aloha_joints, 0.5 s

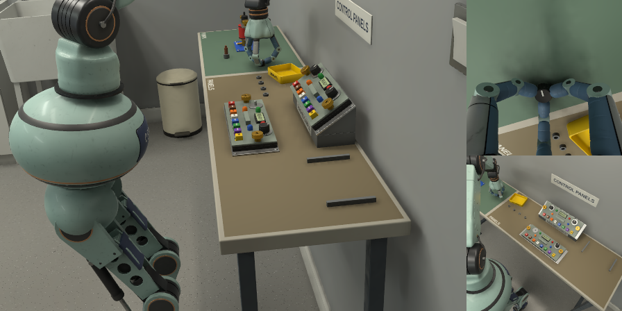R joints -42 49 79 -7 47 99, 428 404 7, 0 0 -100, 61 -80 0, 19, tips 0 -20 132, 15 8 132, -13 7 131. Torso joints 289. Base. Camera 231 -1361 542, 4 90 -43, 99 -8 -7
[-0.736, 0.852, 1.379, -0.118, 0.824, 1.733, 0.13, 0.000, -0.020, 0.132, 0.015, 0.008, 0.132, -0.013, 0.007, 0.131, 0.289, 0.000, 0.000, 0.000]

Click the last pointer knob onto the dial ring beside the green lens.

[-0.738, 0.820, 1.378, -0.114, 0.856, 1.730, 0.03, 0.000, -0.015, 0.129, 0.007, 0.004, 0.127, -0.005, 0.003, 0.127, 0.289, 0.000, 0.000, 0.000]
